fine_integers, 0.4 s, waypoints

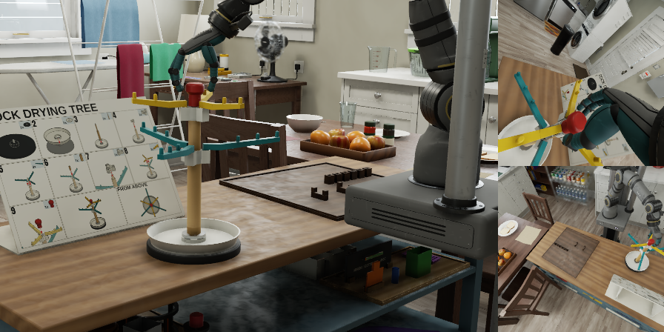R 391 387 330, -1 -1 -100, 72 69 -1, 47, tips 13 10 104, 18 70 106, 3 69 105. Base. Camera -714 1361 495, 68 -70 -21, -71 -70 2
39142,38743,33042,-12348,-28863,177,4709,1257,958,10438,1814,6959,10560,292,6895,10545,0,0,0

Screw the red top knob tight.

39227,38730,33166,1136,-31397,-1,4693,1227,976,10439,1737,7038,10478,294,6902,10541,-2,-5,-1
